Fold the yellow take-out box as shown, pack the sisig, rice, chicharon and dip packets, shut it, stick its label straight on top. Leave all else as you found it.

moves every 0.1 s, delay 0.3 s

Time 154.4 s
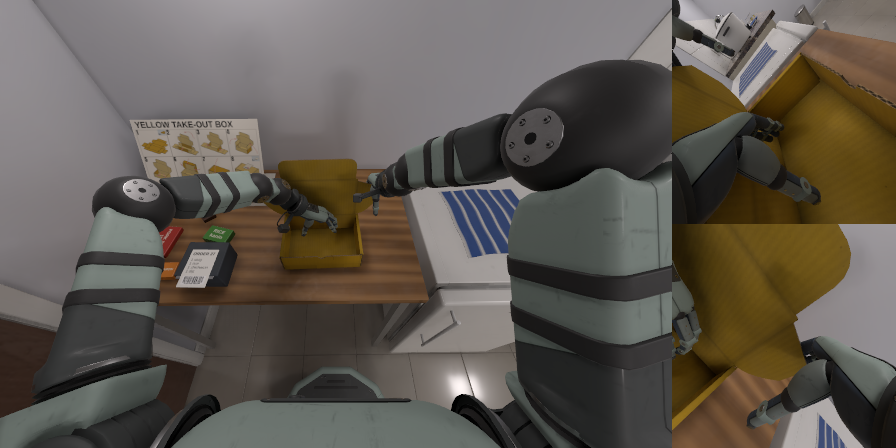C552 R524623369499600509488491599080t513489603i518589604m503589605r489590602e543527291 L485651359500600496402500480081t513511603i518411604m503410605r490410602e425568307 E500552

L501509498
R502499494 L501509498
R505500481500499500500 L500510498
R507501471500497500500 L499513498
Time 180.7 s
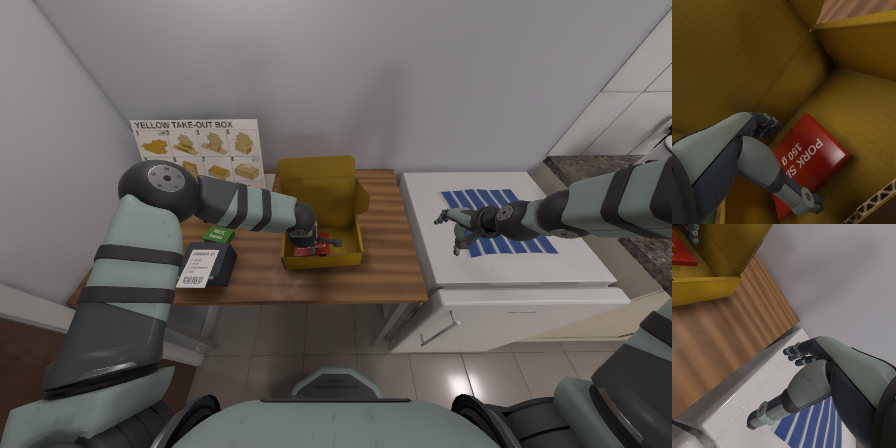C552 R570624338500600500482500598080t513489603i518588605m504590606r489590603e576518274 L480654354500600500509500400081t513517599i518405601m503404602r489404599e437560308 E500552

hold
hold
L499500499
L498500499
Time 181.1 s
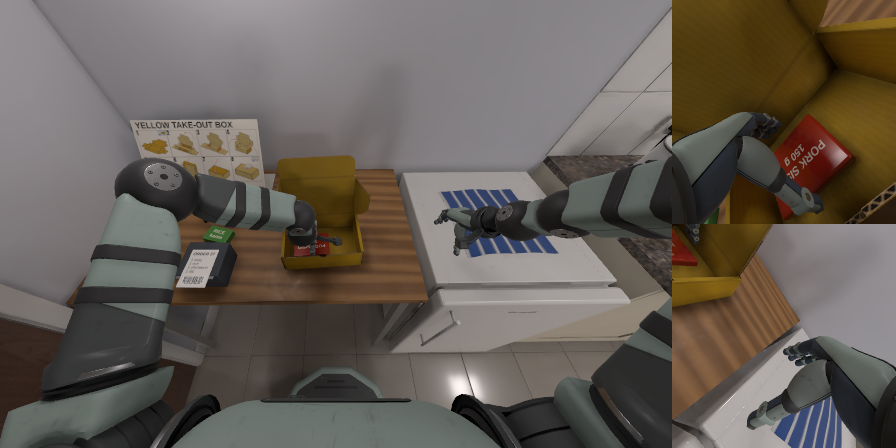C552 R570624338500600500482500598080t513489603i518588605m504590606r489590603e576518274 L480653354500600500509500400081t513517599i518405601m503404602r489404599e437559308 E500552

hold
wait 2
L500478498
L499458494t500502499i500498498m500498498r500498498
L492460481498500500500t500503499m500497498r500497498
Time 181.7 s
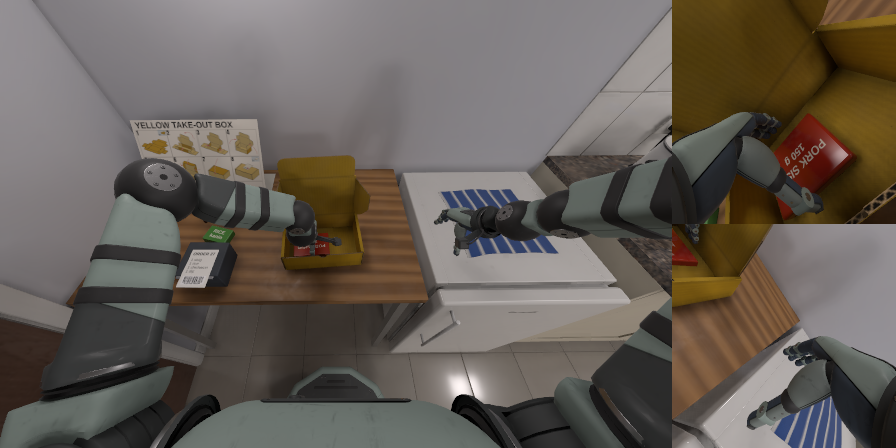C552 R570624338500600500482500598080t513489603i518588605m504590606r489590603e576518274 L479654354500600500509500400081t513517599i518405601m503404602r489404599e437559308 E500552

L484473469497500499500i500498499
L478482463496500499500e471485486
L473486462494499500500
L468489464494497500500
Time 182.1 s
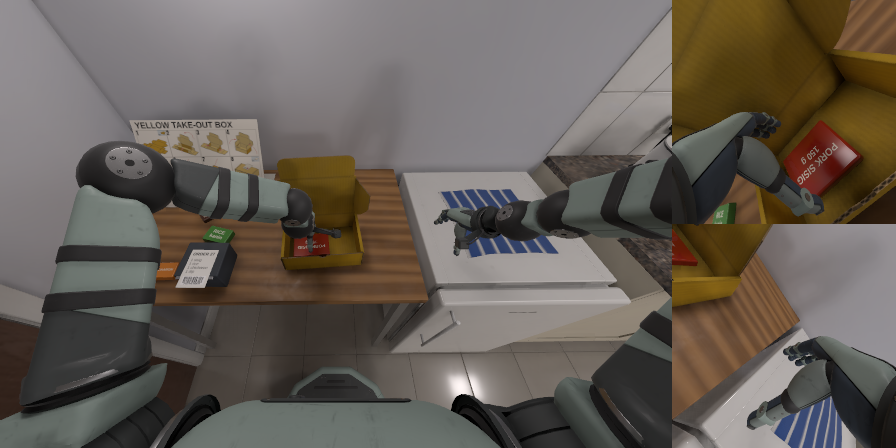C552 R570624338500600500482500598080t513489603i518588605m504590606r489590603e576518273 L478641350500600499509499400081t513518599i518404599m503403601r489402597e433550304 E500552

L464491469495494500500
L461494484497487500500
L459497499499479501500
L457500510501475502500
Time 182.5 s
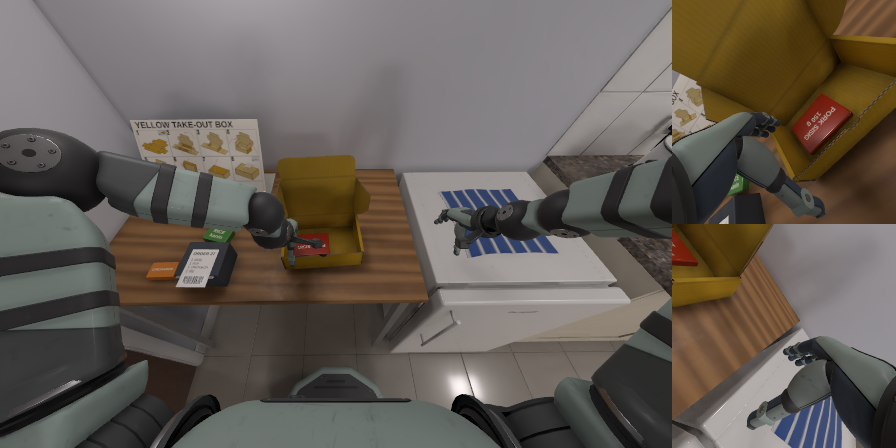C552 R570624338500600500482500598080t513489603i518588605m504590606r489590603e577518274 L467634335501600492511492401081t513520599i518402599m503401600r489401597e421543297 E500552

L456502515501474502500
L455502518501474502500e498501499
L455502520502474502500e501501501
L455501522502475503500e500506504
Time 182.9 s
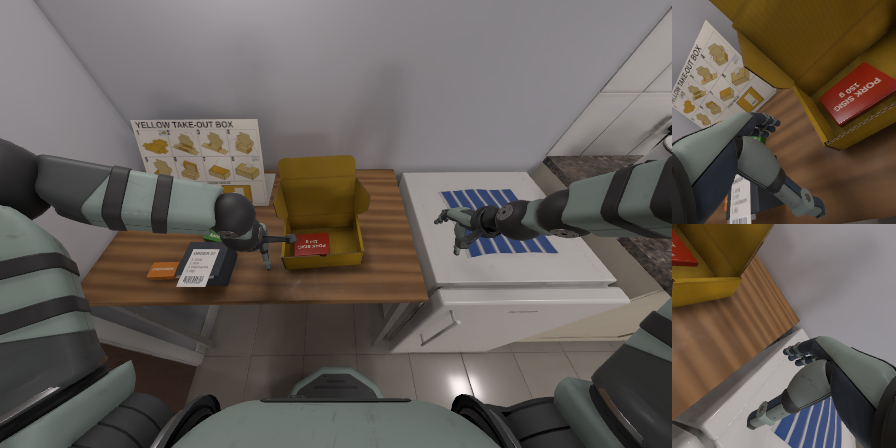C552 R570624339500600500482500598080t513489603i518588605m504590606r489590603e577518274 L447633334503600491543491410081t513520598i518402599m503401600r489401597e412542292 E500552

L456502523502476502500
L457502525502477502500
L457502526502477503500
L458502526503477503500e513513515
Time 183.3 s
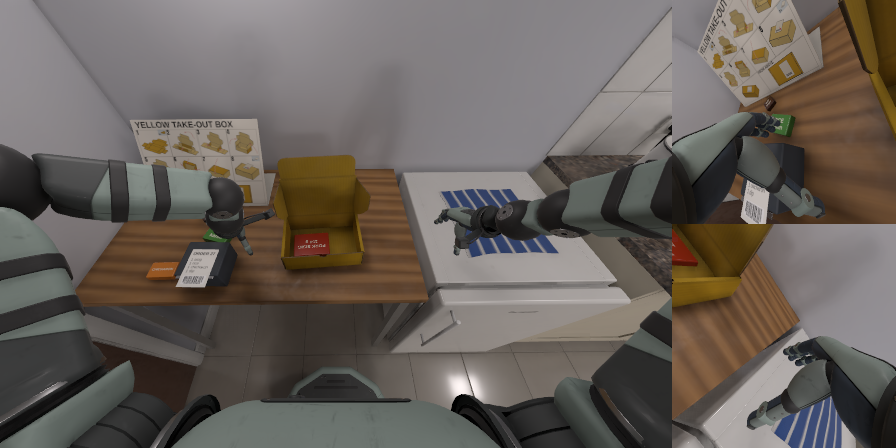C552 R570624338501600500482500598080t513489603i518588605m504590606r489590603e577518274 L429634342503600494571494430081t513520598i518402599m503401600r489401597e411542292 E500552

L461504527503479502500e518514517
L468512526502484502500
L477520521502490502500
L487515512
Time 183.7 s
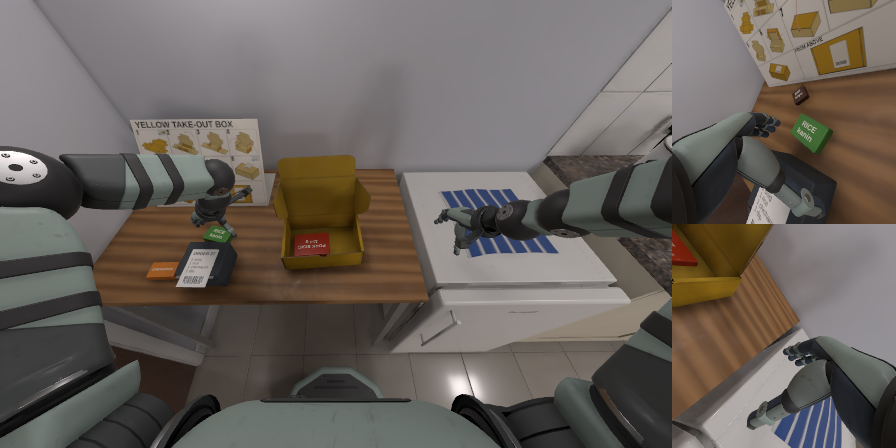C552 R570624338501600500482500598080t513489603i518588605m504590606r489590603e577518274 L411635353502600497591497459081t513520598i518402599m503401600r489401597e414547296 E500552

hold
hold
hold
hold
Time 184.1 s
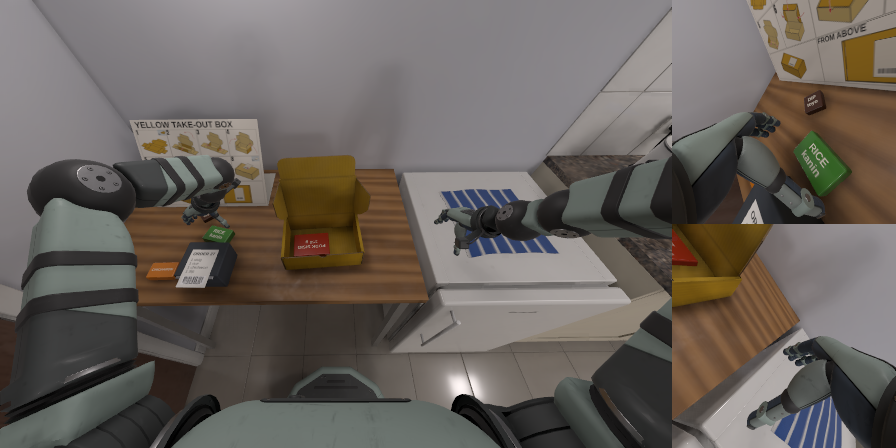C552 R570624338501600500482500598080t513489603i518588605m504590606r489590603e577518273 L400642362500600500597500475081t513520598i518402599m503401600r489401597e419556302 E500552

hold
hold
L501500500
hold
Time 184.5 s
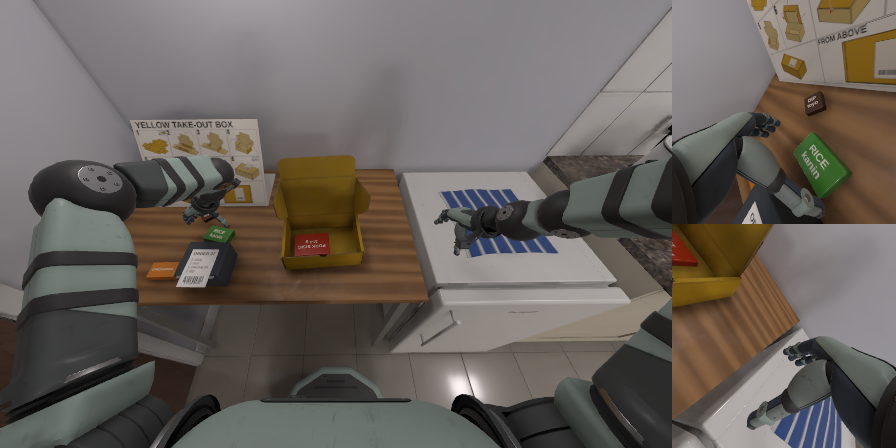C552 R570624338501600500482500598080t513489603i518588605m504590606r489590603e577518274 L400641362500600500597500475081t513520598i518402599m503401600r489401597e419556303 E500552

hold
L500499498
hold
L499506499
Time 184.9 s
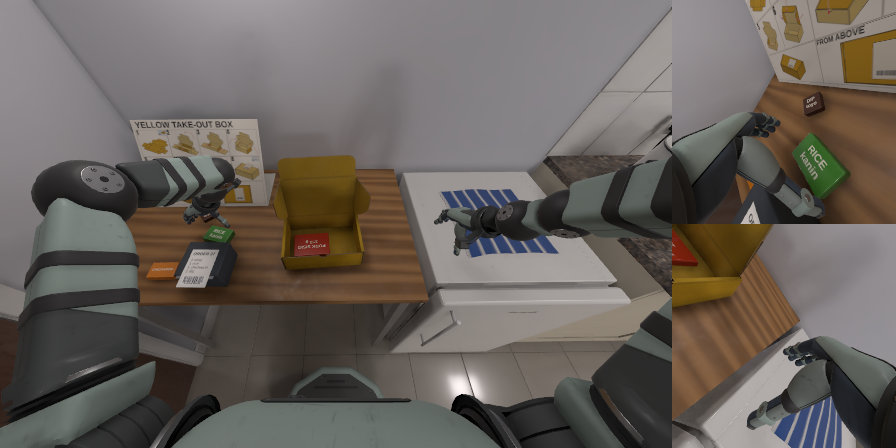C552 R570624338501600500482500598080t513489603i518588605m504590606r489590603e577518273 L400642363500600500597500475081t513520598i518402599m503401600r489401597e419556303 E500552

L499519500
L500528500
L500531501
L499525501
L500516499
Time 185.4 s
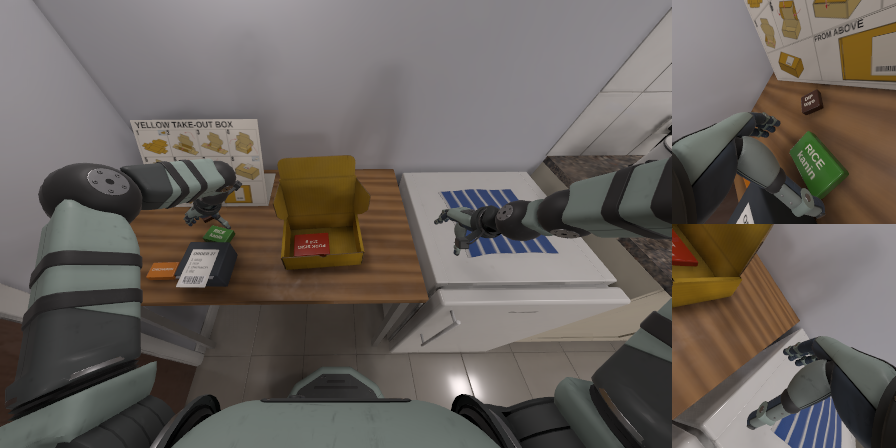C552 R570624338501600500482500598080t513489603i518588605m504590606r489590603e577518274 L400646363500600500597500475081t513520598i518402599m503401600r489401597e419559304 E500552

L500510498
L500508498
L500506499
hold
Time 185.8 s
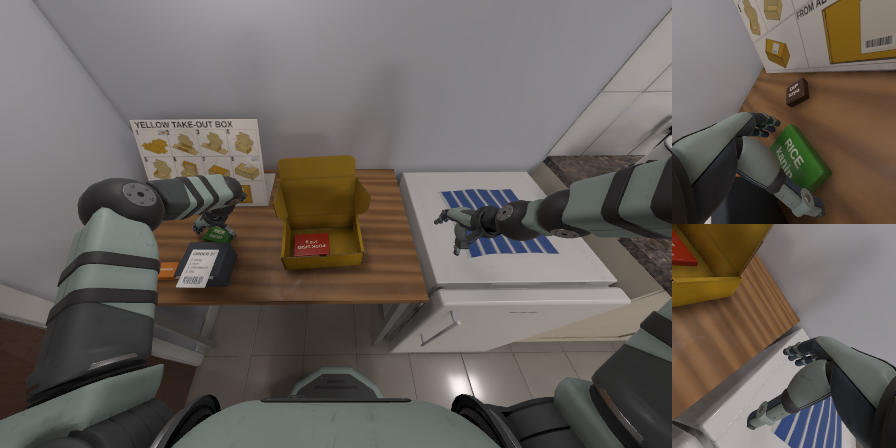C552 R570624338501600500482500598080t513489603i518588605m504590606r489590603e577518273 L400657363500600500597500475081t513520598i518402599m503401600r489401597e421566306 E500552

L500500499
Lt500497501i500501501m500502501r500502501
Lt500494503i500505503m500505503r500505503
hold
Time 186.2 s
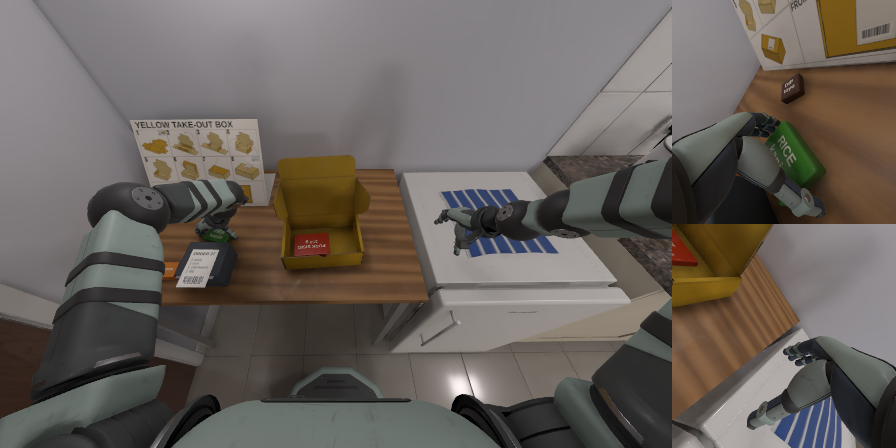C552 R570624338501600500482500598080t513489603i518588605m504590606r489590603e577518273 L400659363500600500597500475081t513520598i518402599m503401600r489401597e422568306 E500552

Lt500497502i500506504m500505503r500505503
Lt500498501i500505503m500505503r500505503
Lt500498501i500505502m500505502r500505502
Lt500496502i500501500m500505501r500505501
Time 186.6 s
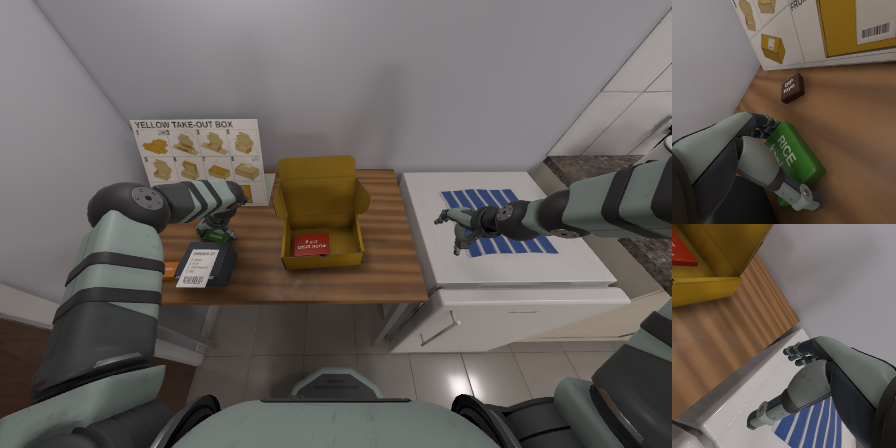C552 R570624338501600500482500598080t513489603i518588605m504590606r489590603e577518273 L400660363500600500597500475081t513515601i518407602m503406603r489406600e422568307 E500552

Lt500498501m500505500r500505500
Lt500501499m500505500r500506500
Li500499500m500506500r500506500
Lt500496501i500501500m500501500r500502500
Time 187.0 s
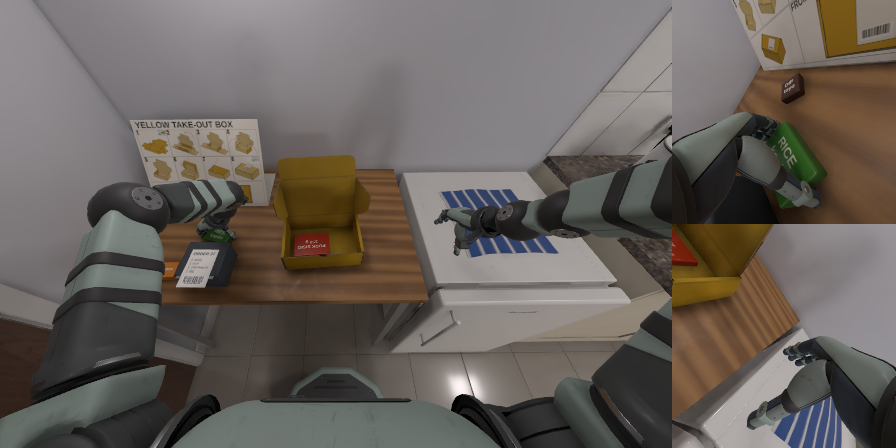C552 R570624338501600500482500598080t513489603i518588605m504590606r489590603e577518273 L400659363500600500597500475081t512513602i518410603m503412605r489412602e421568307 E500552

Lt500490503i500504501m500501500
Lt500486505i500506502m500501501
Lm500503501r500502501
Lt500490503m500505501r500505501
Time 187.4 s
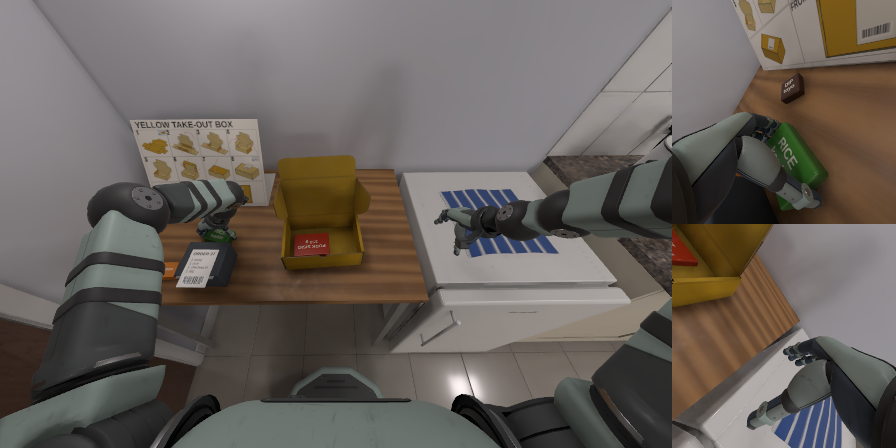C552 R570624338501600500482500598080t513489603i518588605m504590606r489590603e577518273 L400660363500600500597500475081t513513602i518410603m503416605r489416602e422568306 E500552

Lr500505501
Lm500504500r501504501
hold
L499500498
L499496499
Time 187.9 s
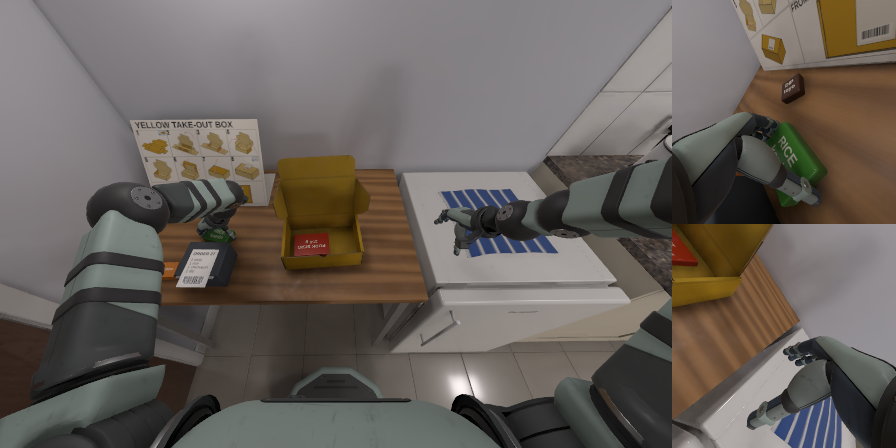C552 R570624338501600500482500598080t513489603i518588605m504590606r489590603e577518274 L400659364500600500597500475081t513512603i518411604m503415605r489415602e421568307 E500552

L500489499r500503500
L500477499
L500470498
L501478498
hold
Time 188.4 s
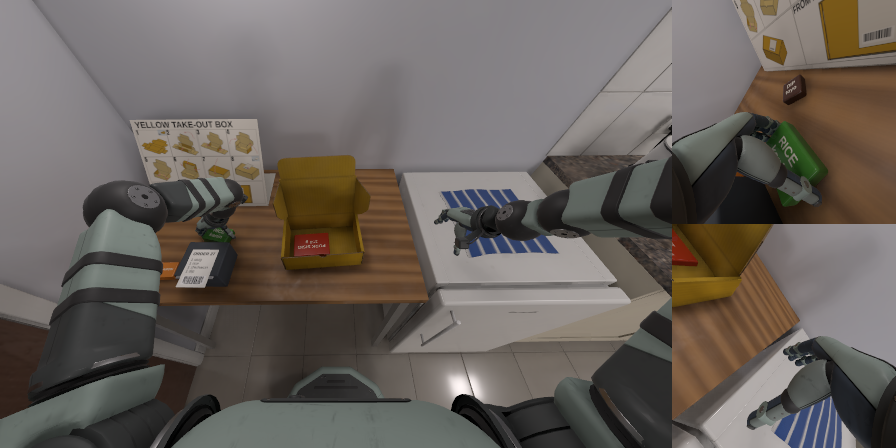C552 R570624338501600500482500598080t513489603i518588605m504590606r489590603e577518273 L400657363500600500597500475081t513512603i518411604m503414605r490415602e421567306 E500552

hold
Lt498489502r500504501
L502496498
L512481492500502499500
